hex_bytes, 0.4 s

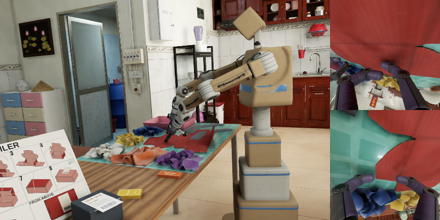R -16 476 1930, -40 91 -10, -12 -16 -98, 45, tips 0 -31 130, 0 31 131. L -24 472 1745, -46 75 48, -39 31 -87, 0, tips 0 -3 145, 0 -12 108. Base. Camera 1287, -1 16 99, 100 7 0

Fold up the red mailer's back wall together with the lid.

81A88A849800800800A55800800800800800800800800800800800800FE58008107FF800800800800800800
